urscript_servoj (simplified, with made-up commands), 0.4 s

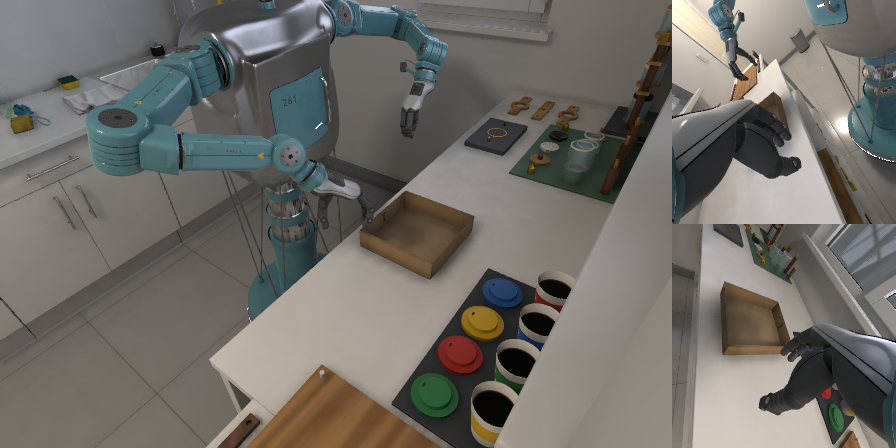R joints 98 65 -111 125 64 -38 25, 428 -200 162, 1 0 -100, 70 71 0, 71, tips 15 4 124, 21 90 125, 4 90 125. L joints 23 76 -29 130 96 -59 -41, 326 248 164, 0 0 -100, -18 98 0, 29, tips 15 -25 124, 21 -69 125, 4 -69 125. Torso joints 328. Base. Camera 902 -749 743, -52 57 -63, 77 63 -7
right: servoj([1.7054, 1.1374, -1.9352, 2.1732, 1.1109, -0.6713, 0.4293])
right: rq_move(66)
right: set_thumb([0.015, 0.004, 0.124])
right: set_index([0.021, 0.090, 0.125])
right: set_middle([0.004, 0.090, 0.125])
left: servoj([0.3951, 1.3349, -0.5096, 2.2612, 1.6684, -1.0372, -0.7195])
left: rq_move(177)
left: set_thumb([0.015, -0.025, 0.124])
left: set_index([0.021, -0.069, 0.125])
left: set_middle([0.004, -0.069, 0.125])
set_torso([0.328])
set_base([0.000, 0.000, 0.0000])

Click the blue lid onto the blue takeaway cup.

right: servoj([1.7054, 1.1376, -1.9357, 2.1709, 1.1148, -0.6698, 0.4248])
right: set_index([0.021, 0.090, 0.126])
left: servoj([0.3971, 1.3323, -0.5109, 2.2608, 1.6661, -1.0395, -0.7176])
left: rq_move(176)
set_base([-0.002, -0.013, 0.0534])
